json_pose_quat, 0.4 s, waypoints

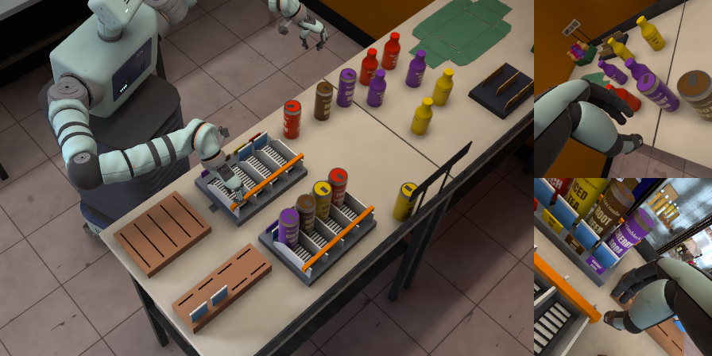R 600 -191 134, -1 1 -100, 96 -27 -1, 19, tips 12 23 105, 20 55 105, 5 55 105. L 551 342 213, 0 0 -100, -83 -56 0, 23, tips 13 -22 104, 20 -57 105, 5 -57 105. Base. Camera 1129 -915 1511, -29 49 -82, 86 51 0
{"right": {"position": [0.600, -0.191, 0.134], "rotation": [0.008, -0.797, -0.604, 0.000], "gripper": 0.019, "thumb": [0.012, 0.023, 0.105], "index": [0.020, 0.055, 0.105], "middle": [0.005, 0.055, 0.105]}, "left": {"position": [0.551, 0.342, 0.213], "rotation": [0.001, -0.883, 0.470, -0.002], "gripper": 0.023, "thumb": [0.013, -0.022, 0.104], "index": [0.020, -0.057, 0.105], "middle": [0.005, -0.057, 0.105]}, "base": [0.000, 0.000, 0.000]}

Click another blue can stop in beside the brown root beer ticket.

{"right": {"position": [0.657, -0.322, 0.138], "rotation": [0.003, -0.802, -0.597, -0.003], "middle": [0.006, 0.055, 0.105]}, "left": {"position": [0.551, 0.341, 0.213], "thumb": [0.012, -0.021, 0.104]}}
